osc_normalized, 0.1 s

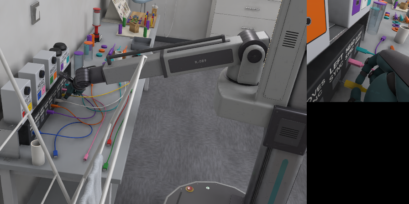R 834 79 34, 46 11 -88, 23 -97 0, 0, tips 19 36 104, 21 57 104, 7 33 71, -8 29 64, -17 31 57. Base. Camera 61 1417 874, 22 -85 -48, -95 -30 10

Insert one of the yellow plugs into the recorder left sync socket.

[0.012, 0.000, -0.001, 0.000, 0.000, 0.000, 0.99, 0.000, 0.000, 0.000, 0.000, 0.000, 0.000, 0.000, 0.000, 0.000, 0.000, 0.000, 0.000, 0.000, 0.000, 0.000, 0.000, 0.000, 0.000]
